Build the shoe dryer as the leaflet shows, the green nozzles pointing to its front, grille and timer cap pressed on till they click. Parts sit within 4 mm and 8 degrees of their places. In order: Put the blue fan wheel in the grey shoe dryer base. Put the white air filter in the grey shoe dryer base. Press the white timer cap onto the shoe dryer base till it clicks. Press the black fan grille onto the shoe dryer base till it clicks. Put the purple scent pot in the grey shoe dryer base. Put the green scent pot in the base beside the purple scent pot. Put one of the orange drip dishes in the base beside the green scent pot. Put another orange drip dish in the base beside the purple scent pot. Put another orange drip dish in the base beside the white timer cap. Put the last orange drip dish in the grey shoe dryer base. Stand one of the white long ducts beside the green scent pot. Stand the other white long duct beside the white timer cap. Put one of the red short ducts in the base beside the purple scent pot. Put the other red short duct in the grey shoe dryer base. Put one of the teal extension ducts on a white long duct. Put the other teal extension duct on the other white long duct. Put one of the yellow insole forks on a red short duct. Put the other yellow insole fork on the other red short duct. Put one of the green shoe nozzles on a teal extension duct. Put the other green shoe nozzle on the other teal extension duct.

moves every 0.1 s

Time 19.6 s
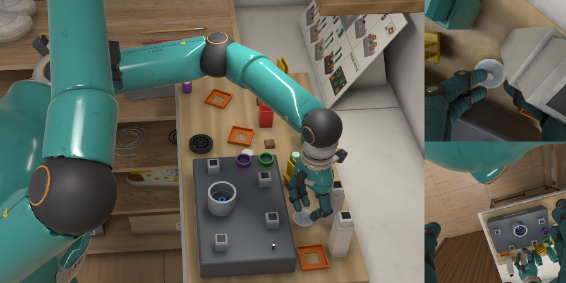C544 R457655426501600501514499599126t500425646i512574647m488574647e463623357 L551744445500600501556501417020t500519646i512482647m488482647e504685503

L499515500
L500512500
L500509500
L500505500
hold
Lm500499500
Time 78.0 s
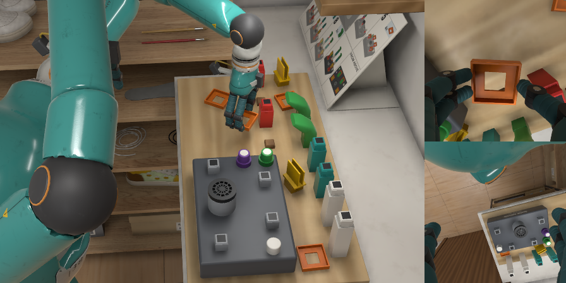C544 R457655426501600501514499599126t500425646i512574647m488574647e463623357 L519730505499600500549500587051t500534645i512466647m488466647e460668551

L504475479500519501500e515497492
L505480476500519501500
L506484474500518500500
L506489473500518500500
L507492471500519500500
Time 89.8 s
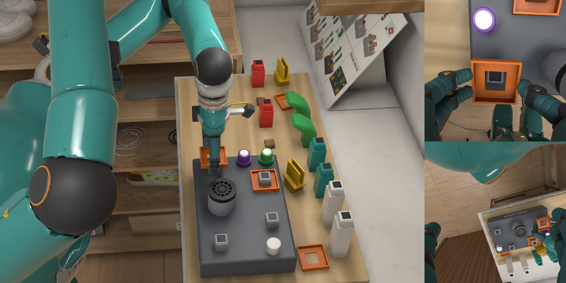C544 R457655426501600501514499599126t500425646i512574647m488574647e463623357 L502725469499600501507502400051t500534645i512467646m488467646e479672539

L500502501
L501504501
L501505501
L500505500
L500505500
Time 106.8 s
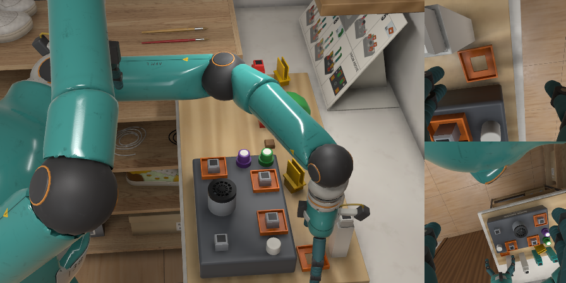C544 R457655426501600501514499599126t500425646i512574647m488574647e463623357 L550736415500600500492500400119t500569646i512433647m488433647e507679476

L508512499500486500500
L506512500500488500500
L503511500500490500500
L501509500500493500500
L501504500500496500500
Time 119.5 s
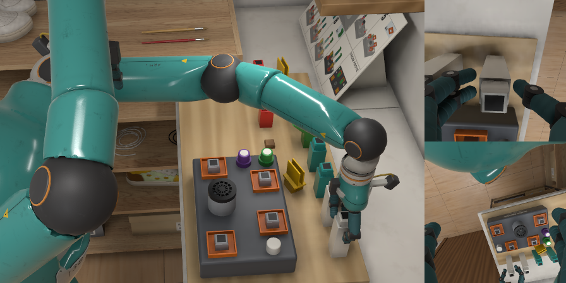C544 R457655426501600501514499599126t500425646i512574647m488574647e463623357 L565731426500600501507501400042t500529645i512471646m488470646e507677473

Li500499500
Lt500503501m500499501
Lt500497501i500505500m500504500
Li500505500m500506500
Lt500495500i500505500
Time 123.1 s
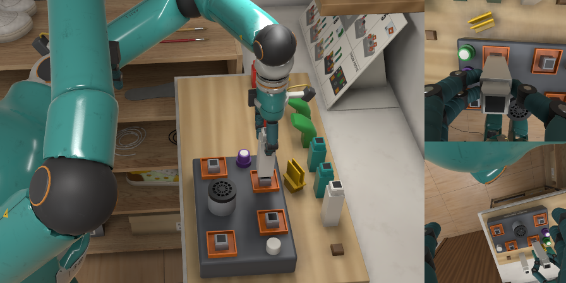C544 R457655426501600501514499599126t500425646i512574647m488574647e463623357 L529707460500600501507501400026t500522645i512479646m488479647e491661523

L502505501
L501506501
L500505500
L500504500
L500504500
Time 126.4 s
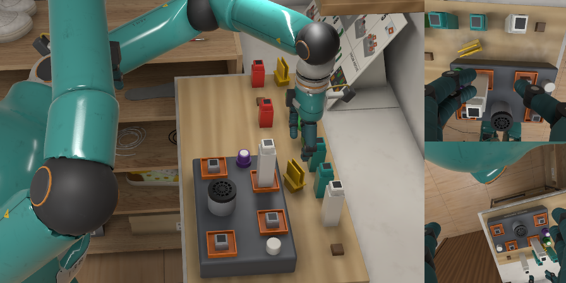C544 R457655426501600501514499599126t500425646i512574647m488574647e463623357 L548703453499600501507501400044t500531645i512470647m488470647e498660509

L542520483
L536522485
L529523488
L521522492
L512520496
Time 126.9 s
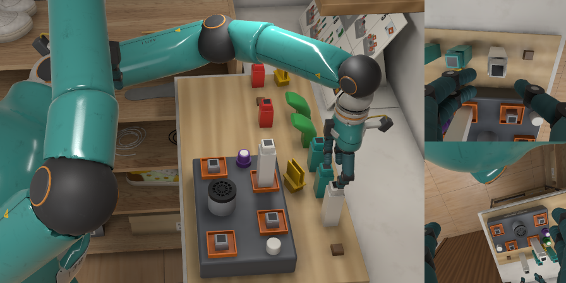C544 R457655426501600501514499599126t500425646i512574647m488574647e463623357 L563714446499600501507501400044t500531645i512470647m488470647e505667491

L506514498
hold
hold
L500500500
hold
L500504500
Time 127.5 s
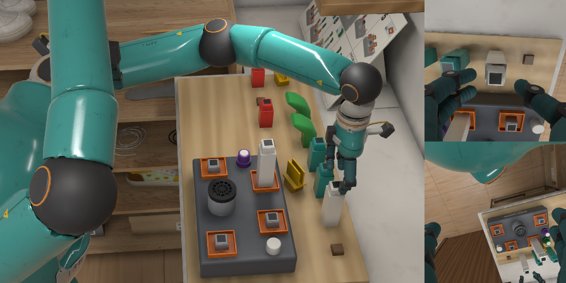C544 R457655426501600501514499599126t500425646i512574647m488574647e463623357 L564717446499600501507501400044t500531645i512470647m488470647e505669490

L499512500
L499519500
L500523500
L500524500
L500523500
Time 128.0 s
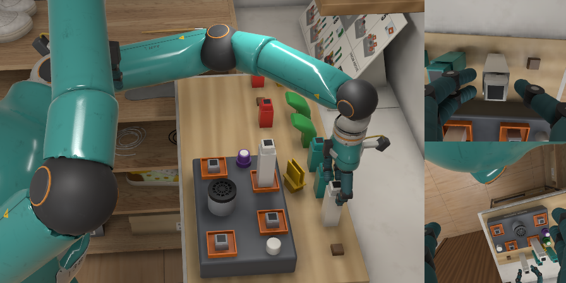C544 R457655426501600501514499599126t500425646i512574647m488574647e463623357 L564727446499600501507501400044t500531645i512470647m488470647e506673492

L500519500
L500514500
L500509500
hold
L500501500
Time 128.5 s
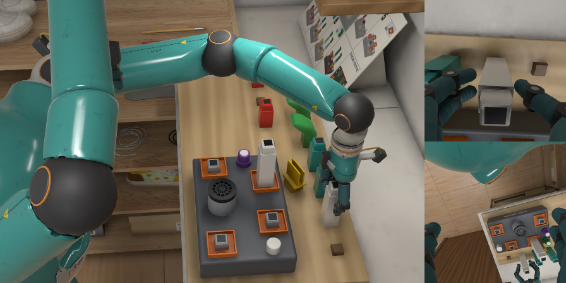C544 R457655426501600501514499599126t500425646i512574647m488574647e463623357 L564734446499600501507501400044t500531645i512470647m488470647e506677493

hold
L500500500
Lt500495500i500505500m500506500
hold
Lt500495500i500505500m500506500
Lt500495500i500505500m500506500
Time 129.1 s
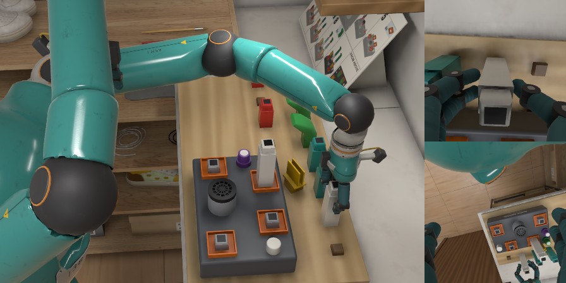C544 R457655426501600501514499599126t500425646i512574647m488574647e463623357 L564734446499600501507501400034t500526645i512475647m488476647e506677493

Lt500495500i500505500m500506500
Lt500495500i500505500m500506500
Lt500499500i500501500m500502499
Lt500492497i500506498m500507497
Lt500483494i500512496m500513495
Lt500477491i500517494m500518494
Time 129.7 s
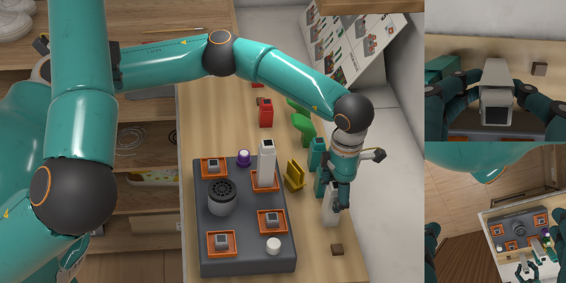C544 R457655426501600501514499599126t500425646i512574647m488574647e463623357 L564734446499600501507501400027t500523645i512479647m488479647e506677493

L500495500i500516494
L500486500i500517494m500518494
L497477499
L491471497
L481467493
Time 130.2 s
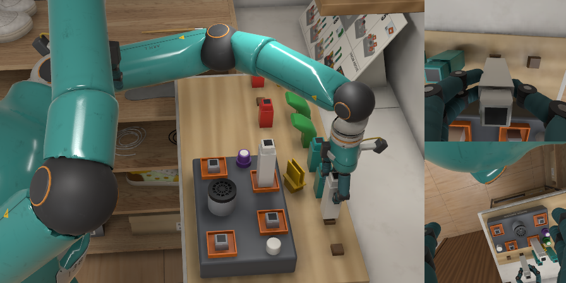C544 R457655426501600501514499599126t500425646i512574647m488574647e463623357 L562725445500600501507501400026t500522645i512479646m488479647e505672493

L469469488
L460473484e494481511
L456477482e493481510
L458482483500500501500e495488507
L463488485e497493504
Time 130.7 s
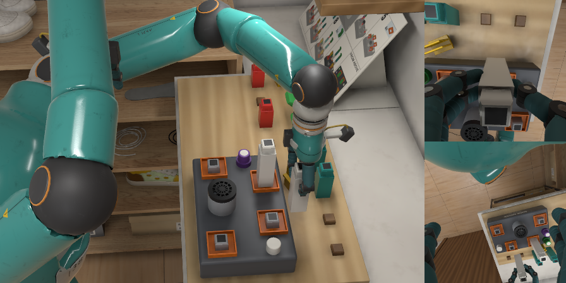C544 R457655426501600501514499599126t500425646i512574647m488574647e463623357 L542711437500600501507501400026t500522645i512479646m488479647e502663499

L471494488e498493501
L478501491e499497501
L487504495
L495504498
L499501500500500501500
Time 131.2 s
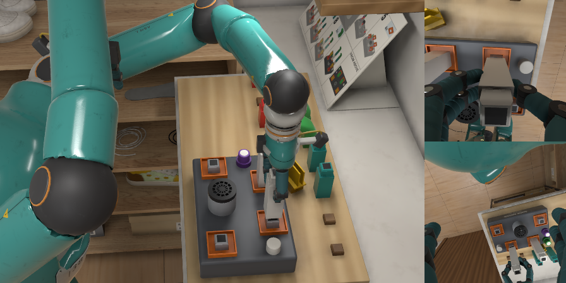C544 R457655426501600501514499599126t500425646i512574647m488574647e463623357 L531711433500600501507501400026t500522645i512479646m488479647e501662500

hold
hold
L501502499
L502505499
L502506499
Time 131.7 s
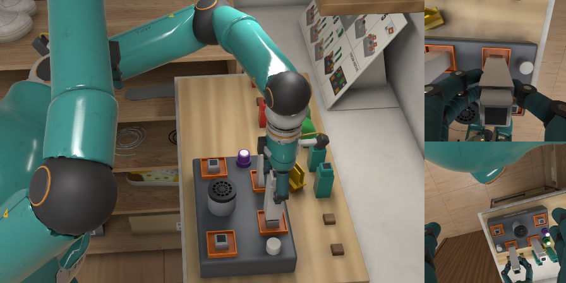C544 R457655426501600501514499599126t500425646i512574647m488574647e463623357 L532712433499600501507501400026t500522645i512479646m488479647e502663500

L501505500
L500505500
L500505500
L500505500
L500505500
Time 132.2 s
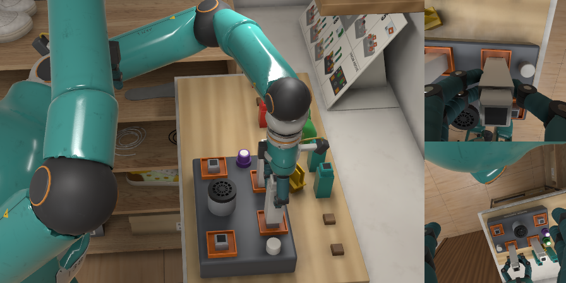C544 R457655426501600501514499599126t500425646i512574647m488574647e463623357 L532714433499600501507501400026t500522645i512479646m488479647e502664500

L500506500
L500507500
L500508500
L500507500
L500504500
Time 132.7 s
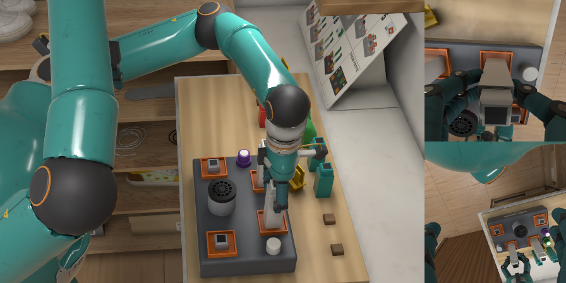C544 R457655426501600501514499599126t500425646i512574647m488574647e463623357 L532718433499600501507501400026t500522645i512479646m488479647e502666500

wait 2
Lt500484494i500512496m500513496
Lt500494498i500504499m500505499
Lt500501500i500499500m500499500
Lt500502500i500498500m500498500
Lt500503500i500497500m500497500
Lt500504500i500496500m500496500
Lt500506500i500494500m500493500
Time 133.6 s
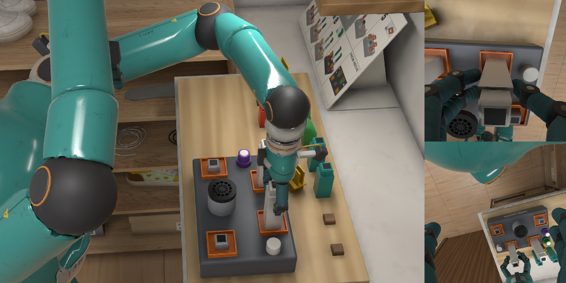C544 R457655426501600501514499599126t500425646i512574647m488574647e463623357 L532719433499600501507501400034t500526645i512475647m488476647e502666500

hold
hold
hold
L500499500i500499500
L500489500
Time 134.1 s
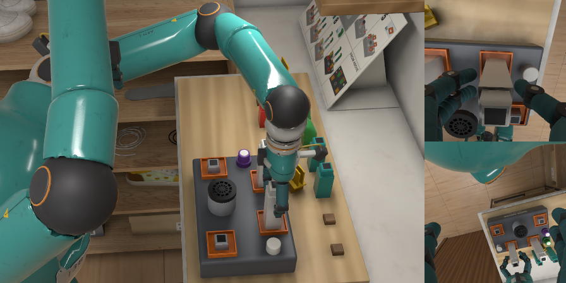C544 R457655426501600501514499599126t500425646i512574647m488574647e463623357 L532718433499600501507501400044t500531646i512470647m488470647e502666500

L500477500
L500467500
L500461502
L500461514
L500466529
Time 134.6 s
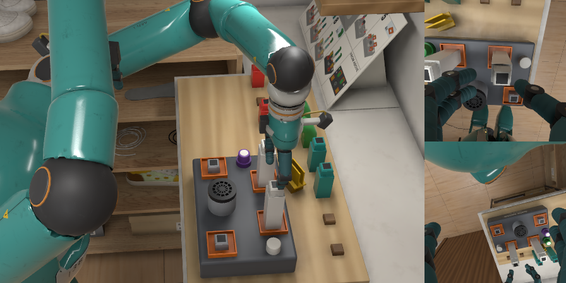C544 R457655426501600501514499599126t500425646i512574647m488574647e463623357 L532701435499600501507501400044t500531646i512470647m488470647e500658500

L501479543
L501492551
L501502554e481502539
L501506554e479502538
L501507554
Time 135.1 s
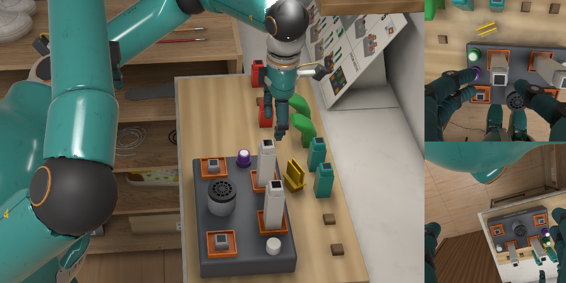C544 R457655426501600501514499599126t500425646i512574647m488574647e463623357 L533697465499600501507501400044t500531646i512470647m488470647e491658520

L501509553501501500500
L502509553
L502509554
L501511553
L501514552
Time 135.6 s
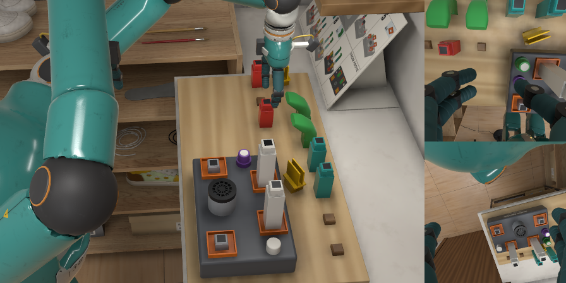C544 R457655426501600501514499599126t500425646i512574647m488574647e463623357 L534702495499600501506502400044t500531646i512470647m488470647e478662537

L501517551
L502522549500500499500
L502529543
L501534536
L501534525
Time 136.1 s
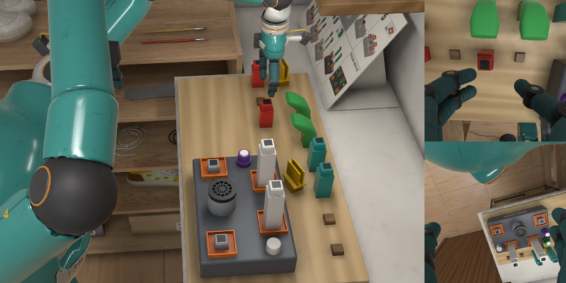C544 R457655426501600501514499599126t500425646i512574647m488574647e463623357 L534717518499600501506501400044t500531646i512470647m488470647e467666546

L501533515e494502504
L500528508
L500521503
L500512501
hold
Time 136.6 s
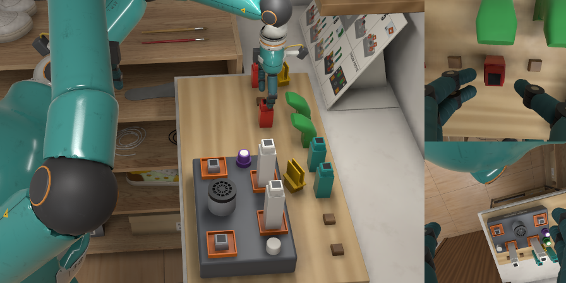C544 R457655426501600501514499599126t500425646i512574647m488574647e463623357 L535729522499600502506502400044t500531646i512470647m488470647e465667548

hold
L499508501500499500500
L498517502
L498521502
L500521500
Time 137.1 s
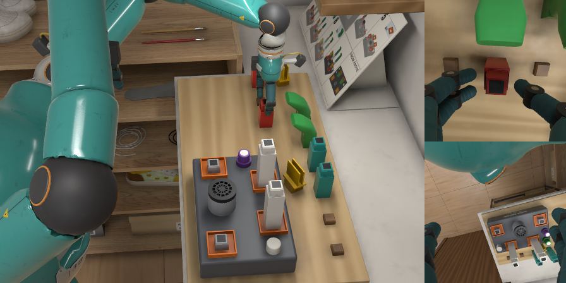C544 R457655426501600501514499599126t500425646i512574647m488574647e463623357 L534736522499600502507502400044t500531646i512470647m488470647e465668548

L500518499
L500514500
L500507500
hold
hold
Lt500496500i500504500m500505500
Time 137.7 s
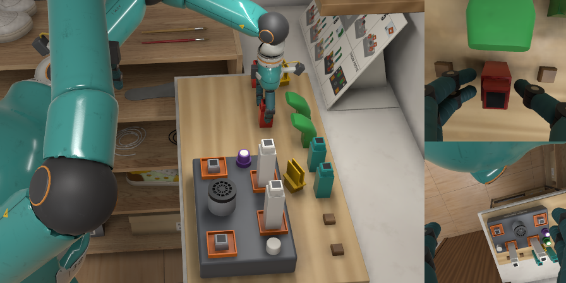C544 R457655426501600501514499599126t500425646i512574647m488574647e463623357 L534741522499600502507502400044t500531646i512470647m488470647e465670548

Lt500495500i500505500m500506500
Lt500495500i500505500m500506500
Lt500495500i500505500m500506500
Lt500495500i500505500m500506500
Lt500495500i500505500m500506500
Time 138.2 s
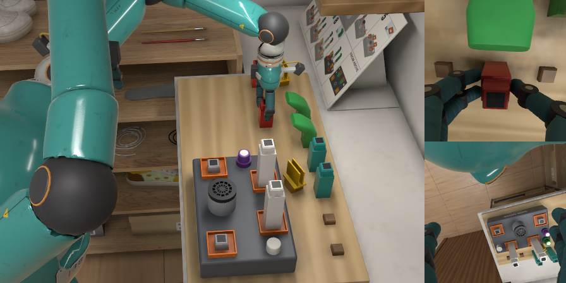C544 R457655426501600501514499599126t500425646i512574647m488574647e463623357 L534741522499600502507502400030t500524646i512477647m488478647e465670548

Lt500500499i500505500m500501499
Lt500492497i500506498m500507497
Lt500484494i500511496m500513495
Lt500477491i500515494m500517494
L500499500
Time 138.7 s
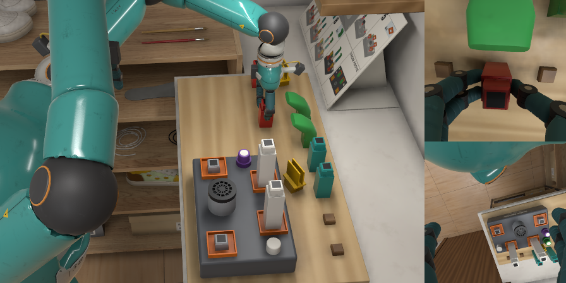C544 R457655426501600501514499599126t500425646i512574647m488574647e463623357 L534741522499600502507502400026t500523645i512479646m488479646e465670548

L500492500
L500484500
L498476497t500479492
L495472492
L488473481
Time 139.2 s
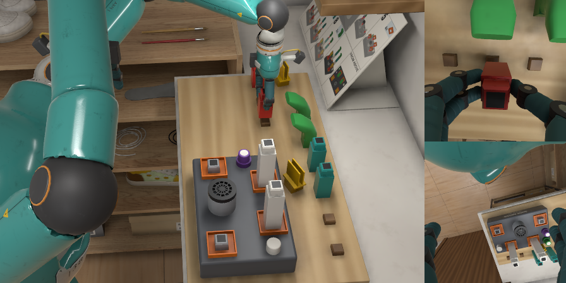C544 R457655426501600501514499599126t500425646i512574647m488574647e463623357 L532730520500600502507502400026t500522645i512479646m488479646e464668548

L481475471
L477479464
L476483461
L475485459
L475486459
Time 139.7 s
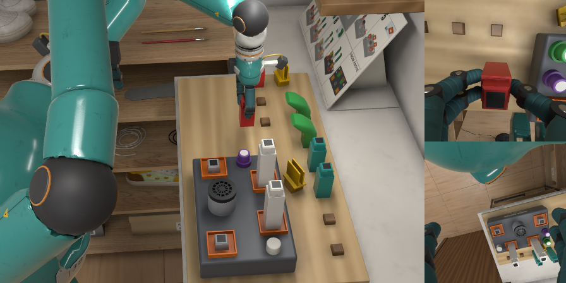C544 R457655426501600501514499599126t500425646i512574647m488574647e463623357 L519719499500600502507502400026t500522645i512479646m488479646e463665548

L475487459e509493493
L475487459
L476489460
L477492463
L479497467
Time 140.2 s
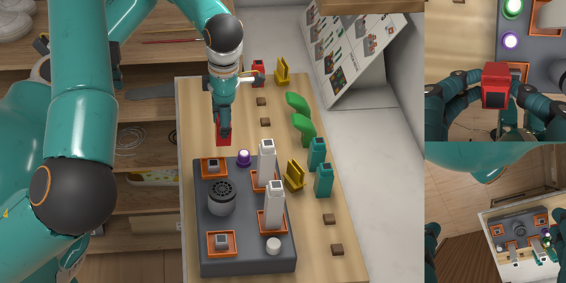C544 R457655426501600501514499599126t500425646i512574647m488574647e463623357 L507713479500600502507502400026t500522645i512479646m488479646e470662543

L483502472
L489508481
L494511489
L497509496
hold
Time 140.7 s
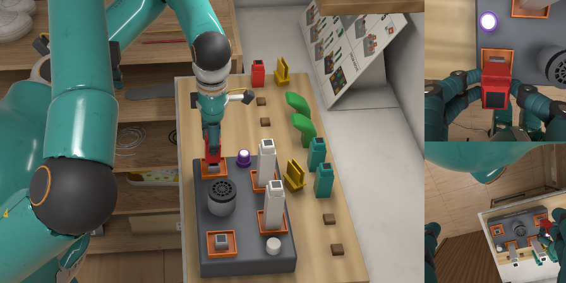C544 R457655426501600501514499599126t500425646i512574647m488574647e463623357 L502717470500600502507502400026t500522645i512479646m488479646e476663539

hold
hold
L502502499500501499500
L502504499501501498500
L501505499
L501505499
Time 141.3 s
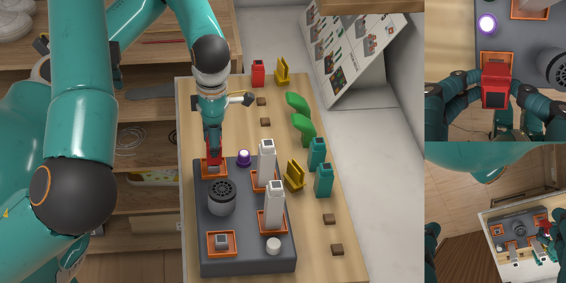C544 R457655426501600501514499599126t500425646i512574647m488574647e463623357 L502718470502600502506502400026t500522645i512479646m488479646e476663539

L500505500
L500504500i500516494
L500504500
L500505500
L500507500
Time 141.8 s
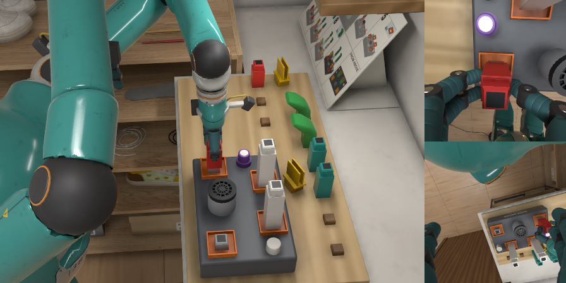C544 R457655426501600501514499599126t500425646i512574647m488574647e463623357 L502721470501600502506502400026t500522645i512479646m488479646e477664539

L500508500e499498500
L500508500e499499501
L500507500
hold
L501501500
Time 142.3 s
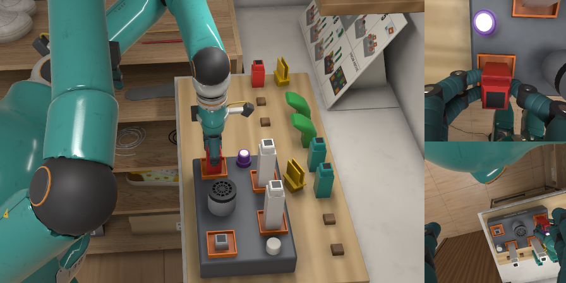C544 R457655426501600501514499599126t500425646i512574647m488574647e463623357 L502725470501600502506502400026t500522645i512479646m488479646e477665539

hold
hold
Lt500484495i500512496m500513497
Lt500495499i500504499m500504499
L500500500t500501500i500499500m500499500
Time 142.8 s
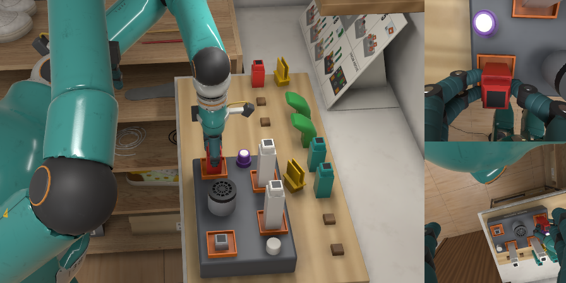C544 R457655426501600501514499599126t500425646i512574647m488574647e463623357 L502725470501600502506502400028t500524645i512479647m488479647e477665539

Lt500502500i500498500m500498500
Lt500503500i500497500m500497500
Lt500503500i500496500m500496500
Lt500506500i500494500m500493500
Lt500504500
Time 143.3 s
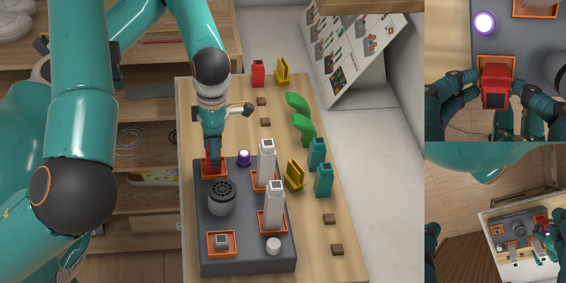C544 R457655426501600501514499599126t500425646i512574647m488574647e463623357 L502725470502600502506502400040t500529645i512473647m488473647e477665539

Li500496500
Lt500501500
L500499500
L500490500
L500479501
L500470502
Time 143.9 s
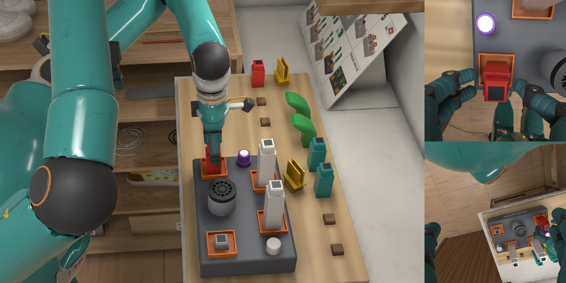C544 R457655426501600501514499599126t500425646i512574647m488574647e463623357 L502720470502600502506502400044t500531645i512470647m488470647e476663539

L502467506
L507474521
L512484537
L514495546
L515502548
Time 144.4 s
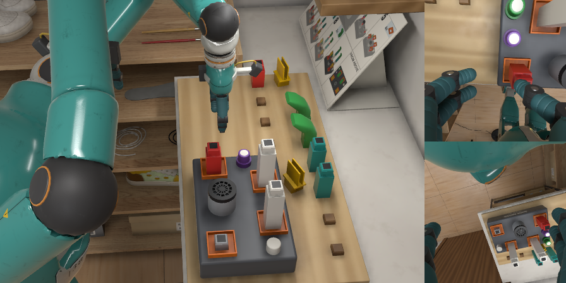C544 R457655426501600501514499599126t500425646i512574647m488574647e463623357 L507709484501600502506502400044t500531645i512470647m488470647e466661545

L515506549
L515507547
L516507548500500500500
L516507548
L515507548
